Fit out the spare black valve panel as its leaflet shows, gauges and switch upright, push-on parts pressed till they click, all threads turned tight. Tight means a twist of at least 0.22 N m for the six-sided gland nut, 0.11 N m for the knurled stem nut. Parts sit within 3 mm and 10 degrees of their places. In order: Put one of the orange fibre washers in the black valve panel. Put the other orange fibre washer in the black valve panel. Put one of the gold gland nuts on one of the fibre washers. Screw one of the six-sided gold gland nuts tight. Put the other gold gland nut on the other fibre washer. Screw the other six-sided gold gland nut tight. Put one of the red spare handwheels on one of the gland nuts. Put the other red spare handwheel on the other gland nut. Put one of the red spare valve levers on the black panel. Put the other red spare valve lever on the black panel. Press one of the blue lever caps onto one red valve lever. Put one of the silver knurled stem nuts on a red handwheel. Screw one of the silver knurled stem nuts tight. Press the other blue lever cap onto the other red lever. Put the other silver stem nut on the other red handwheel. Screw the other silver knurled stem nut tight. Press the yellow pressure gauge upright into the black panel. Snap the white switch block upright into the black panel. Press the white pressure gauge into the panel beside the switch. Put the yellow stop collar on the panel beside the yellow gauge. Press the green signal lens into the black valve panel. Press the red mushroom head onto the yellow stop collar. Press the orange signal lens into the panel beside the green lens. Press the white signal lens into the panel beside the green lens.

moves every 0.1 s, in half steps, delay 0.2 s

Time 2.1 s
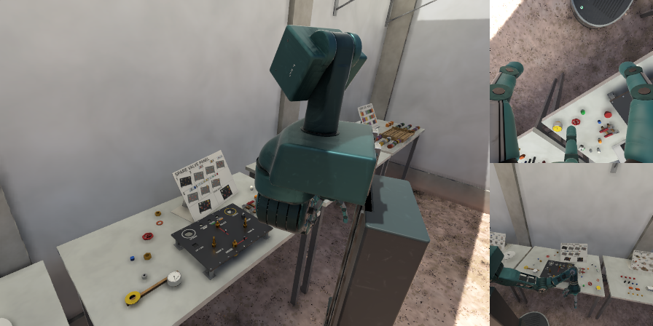C524 R592660479500600500407500538148t500416653i573542653m427542653e552632431

hold
R490484515498494499500
R472462539498486496500
R457442558499480494500
R447432563498476493500
R442428563497474495500
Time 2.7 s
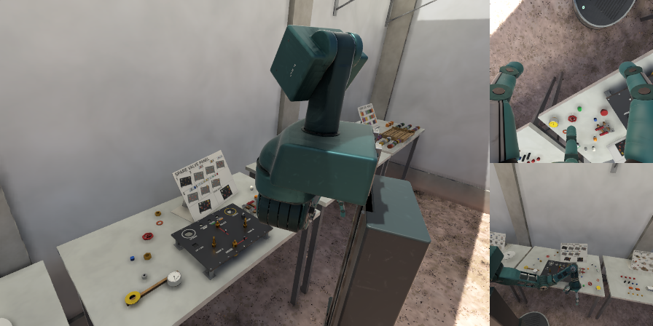C524 R587653486502600499405502530148t500416653i573542653m427542653e549627436

R438426558497476495500
R438426552498476493500
R433424549498476493500
R432424544498476493500
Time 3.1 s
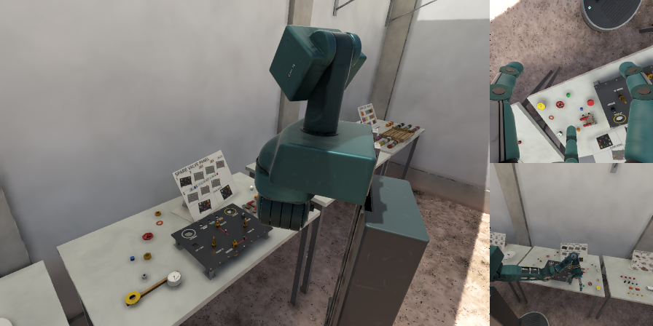C524 R576640497507600498401507514148t500416653i573542653m427542653e543618444

R428424542498478493500
R428424536499478494500
R425422531499476494500
R424422525498476493500
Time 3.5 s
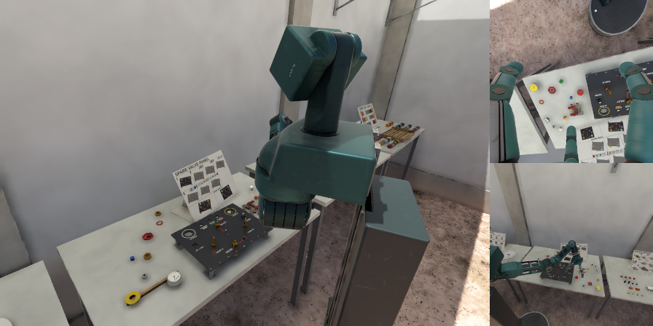C524 R559621507513599498401513494148t500416653i573542653m427542653e531603452

R424422520498478493500
R422422515499478494500
R423420511501478493500
R422420506499478492500
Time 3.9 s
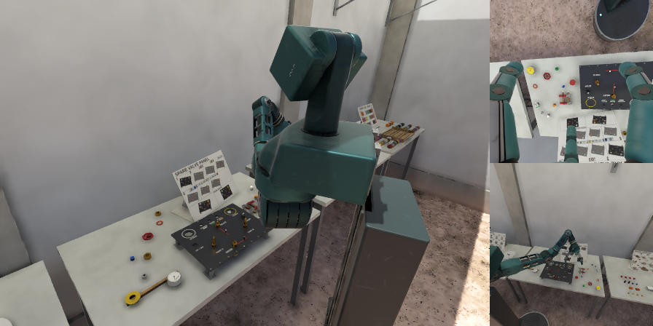C524 R543605512518598499404517478148t500416653i573542653m427542653e519590455

R423420501498480493500
R422420497499480494500
R424420491501478493500
R423420486501478493500
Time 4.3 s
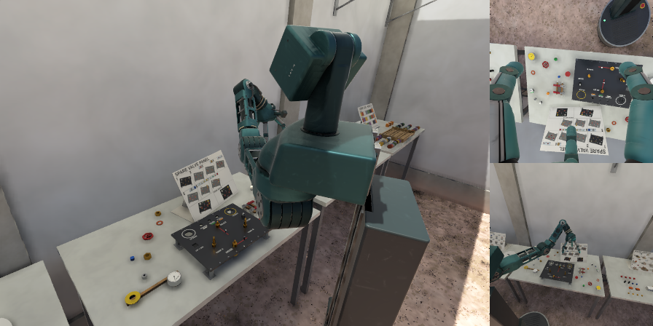C524 R526588512523597502410522463148t500416653i573542653m427542653e508577455

R424418481499480494500
R427418475499480494500
R429420472499478492500
R432418466499478492500
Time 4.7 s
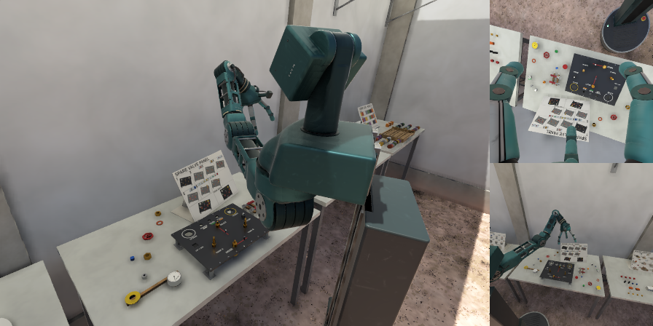C524 R510570509528596505418527449148t500416653i573542653m427542653e497564450

R433418462501480493500
R437418457501480493500
R439420454501478493500
R444420448501478493500
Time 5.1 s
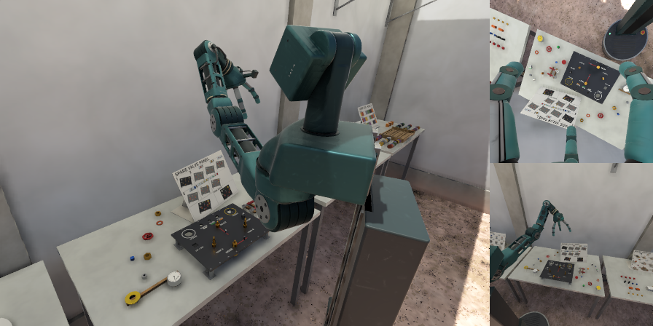C524 R496553501533594510429532437148t500416653i573542653m427542653e487551443

R447420445501480493500
R451420441501480493500
R456420437501480493500
R465432445501482493500
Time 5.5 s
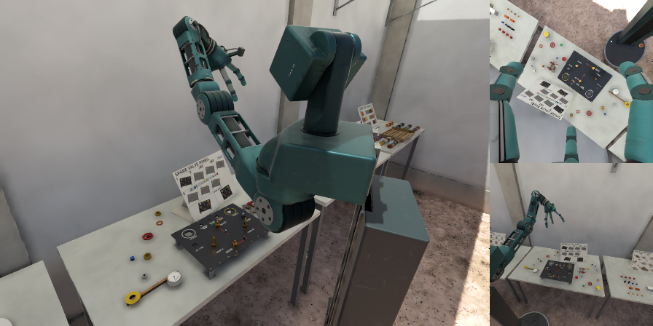C524 R486538491535592515440535428148t500416653i573542653m427542653e482541435

R476446454501486496500
R485466472500490497500
R493486489
hold
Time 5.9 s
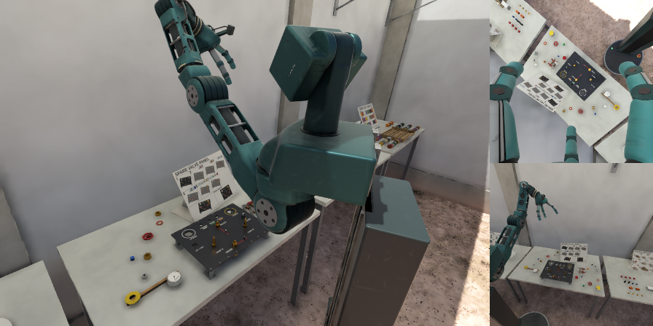C524 R479523479537590521451538422148t500416653i573542653m427542653e478529423

hold
hold
hold
hold
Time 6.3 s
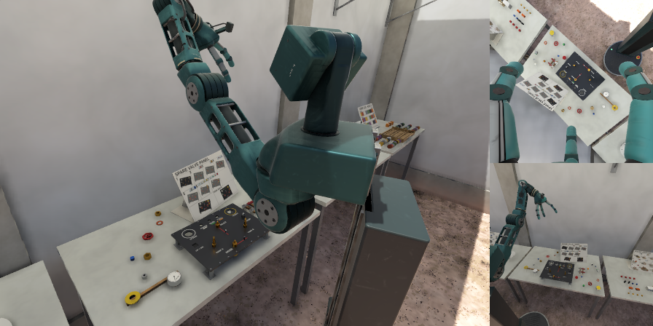C524 R479523480537590521452538421148t500416653i573542653m427542653e478528422

R500500497
R501500498
hold
hold
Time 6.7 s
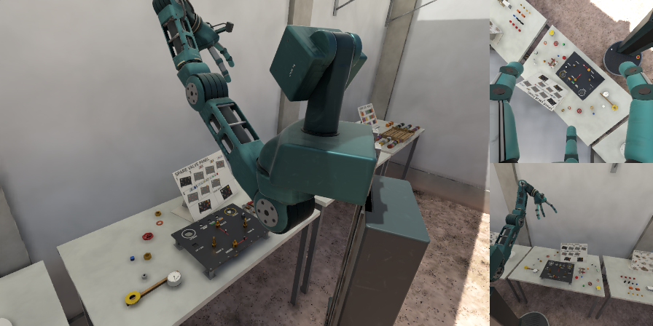C524 R479523479537590521451538421148t500416653i573542653m427542653e478528422

hold
hold
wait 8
R500494500
R500492500
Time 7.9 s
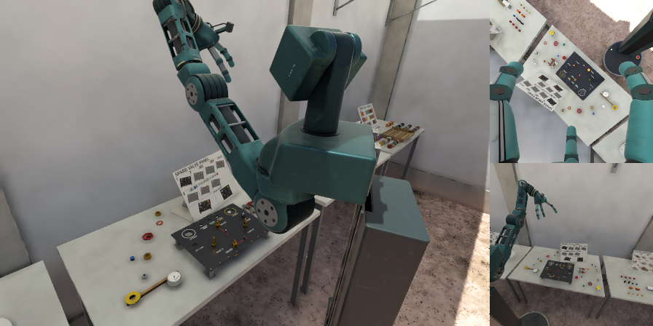C524 R479523479537590521451538421148t500416653i573542653m427542653e477529423

R501492498
hold
hold
hold
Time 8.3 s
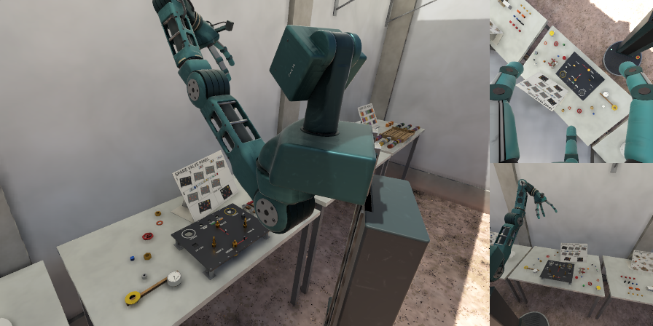C524 R479522479538590521451538421148t500416653i573542653m427542653e479526421

hold
hold
R500500500
R500500500
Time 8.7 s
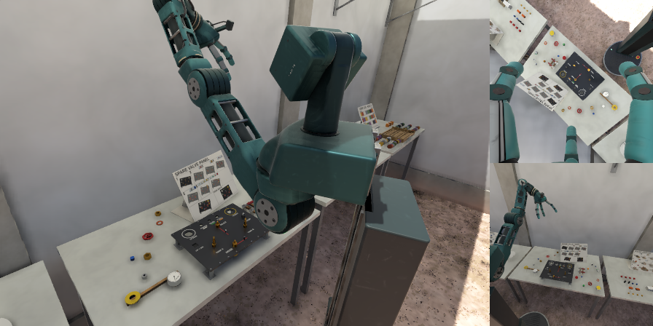C524 R479522479537590521451538421148t500416653i573542653m427542653e479525421

hold
hold
B500500498
B500500492
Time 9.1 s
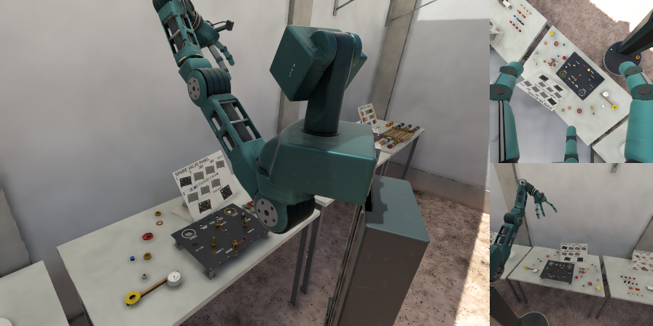C524 R479522479537590521451538421148t500416653i573542653m427542653e479525421

B500500482
B500500471
R503500503 B500500462
R505500504 B500500454
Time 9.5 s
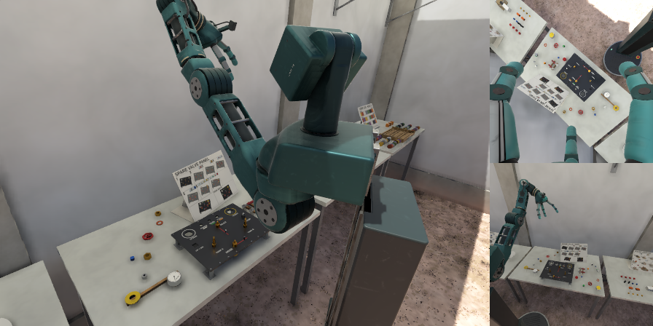C524 R484522482538590519448538424148t500416653i573542653m427542653e482525424

B500500446
B500500439
B500500433
B500500428
